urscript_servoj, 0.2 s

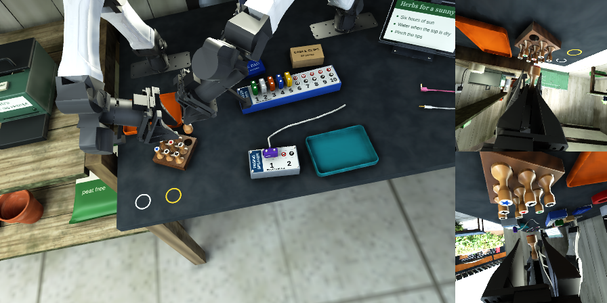R joints -12 22 92 85 34 -114, 396 -251 103, -1 85 -53, -100 -3 -2, 38. L joints 49 44 57 29 57 -25, 395 -207 134, 1 -84 -54, 100 1 1, 13. Camera 847 -101 743, -49 -4 -87, 15 98 -13
servoj([-0.2109, 0.3921, 1.6118, 1.4754, 0.6014, -1.9967]) # right
rq_move(126) # right
servoj([0.8598, 0.7611, 0.9927, 0.5120, 0.9991, -0.4317]) # left
rq_move(211) # left

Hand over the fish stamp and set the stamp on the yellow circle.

servoj([-0.1818, 0.3922, 1.6119, 1.4720, 0.5862, -1.9941]) # right
rq_move(218) # left
